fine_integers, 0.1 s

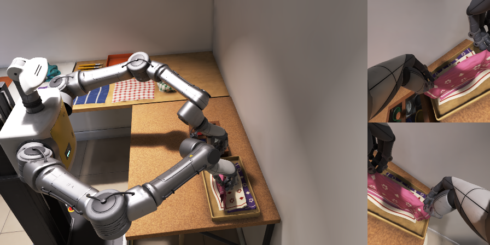R 741 -272 917, 2 0 -100, 100 -2 2, 0, tips 18 46 132, 25 61 134, 6 62 134, -11 59 131. L 752 -98 913, 2 0 -100, -100 2 -2, 0, tips 18 -47 133, 25 -60 135, 6 -58 134, -11 -54 131. Base. Camera 543 -986 1805, 6 78 -63, 99 -11 -4
74131,-27162,91717,22344,21886,245,0,1791,4564,13218,2459,6057,13434,595,6168,13429,-1085,5869,13142,75157,-9790,91342,-21910,22293,-205,0,1800,-4673,13317,2514,-5971,13492,609,-5765,13436,-1139,-5441,13097,0,0,0

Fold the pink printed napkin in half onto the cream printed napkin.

73647,-27194,91498,22357,21924,195,0,1789,4851,13121,2420,5815,13347,594,6086,13391,-1087,5863,13144,74741,-9834,91258,-21914,22298,-184,0,1798,-5261,13111,2407,-5419,13291,606,-5627,13369,-1140,-5435,13098,-8,0,-2
